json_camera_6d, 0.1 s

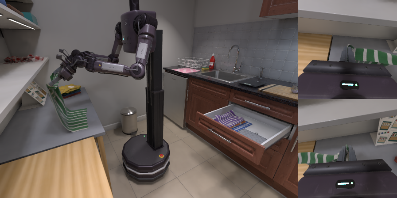R -706 -201 1076, -73 67 -14, -44 -31 84, 9. L -579 -91 850, -74 66 -11, -45 -37 81, 2. Base. Camera 1356, -2 -92 -39
{"right": {"position": [-0.706, -0.201, 1.076], "rotation": [-0.519, -0.678, -0.521, -0.445, -0.306, 0.842], "gripper": 0.009}, "left": {"position": [-0.579, -0.091, 0.850], "rotation": [-0.493, -0.657, -0.570, -0.450, -0.369, 0.813], "gripper": 0.002}, "base": [0.000, 0.000, 0.000]}

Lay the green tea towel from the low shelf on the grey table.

{"right": {"position": [-0.723, -0.180, 1.077], "rotation": [-0.484, -0.710, -0.512, -0.440, -0.308, 0.844], "gripper": 0.004}, "left": {"position": [-0.597, -0.069, 0.850], "rotation": [-0.460, -0.685, -0.565, -0.449, -0.370, 0.814], "gripper": 0.002}, "base": [0.000, 0.000, 0.000]}
